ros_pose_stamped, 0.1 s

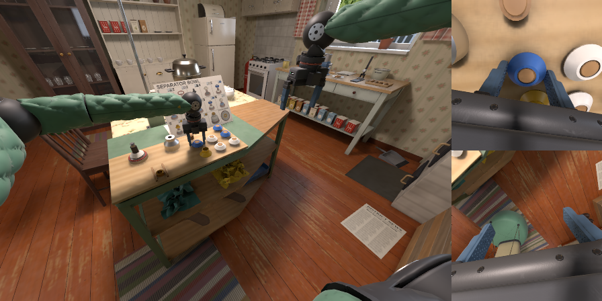R 602 -399 1054, 0 0 -100, 0 -100 0, 110. L 793 -22 816, 0 0 -100, 0 -100 0, 59. Camera 140 -22 1262, 77 -18 -62, -23 -97 0
right_pose: {position: {x: 0.6018, y: -0.3991, z: 1.0537}, orientation: {x: -1.000, y: 0.000, z: 0.001, w: 0.001}}
right_gripper: {position: 0.1100}
left_pose: {position: {x: 0.7926, y: -0.0217, z: 0.8157}, orientation: {x: 1.000, y: 0.000, z: 0.000, w: 0.001}}
left_gripper: {position: 0.0592}

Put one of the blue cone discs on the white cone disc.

right_pose: {position: {x: 0.6019, y: -0.3992, z: 1.0536}, orientation: {x: -1.000, y: 0.000, z: 0.001, w: 0.001}}
left_pose: {position: {x: 0.7929, y: -0.0213, z: 0.8308}, orientation: {x: 1.000, y: 0.000, z: -0.001, w: 0.000}}
left_gripper: {position: 0.0532}
